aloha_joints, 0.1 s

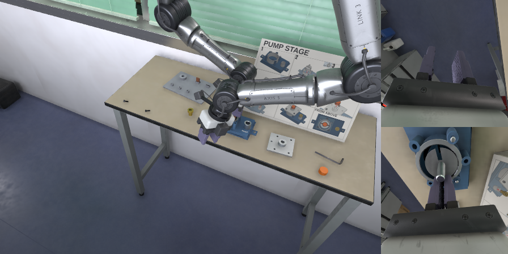R joints -11 -1 -91 68 -12 -69 -9, -65 93 77, 1 0 -100, -97 -25 -1, 5. L joints -12 35 -60 109 -1 -59 132, 162 128 150, 21 -18 -96, -88 40 -26, 34. Torso joints 762. Base. Camera 624 460 798, -51 -45 -73, -66 75 0
[-0.203, 0.617, -1.049, 1.909, -0.013, -1.021, 2.304, 0.36, -0.191, -0.011, -1.596, 1.190, -0.211, -1.212, -0.152, 0.05, 0.762, 0.000, 0.000, 0.000]

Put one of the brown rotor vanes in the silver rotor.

[-0.203, 0.617, -1.049, 1.909, -0.013, -1.021, 2.304, 0.36, -0.188, -0.028, -1.593, 1.130, -0.212, -1.170, -0.147, 0.00, 0.762, 0.000, 0.000, 0.000]
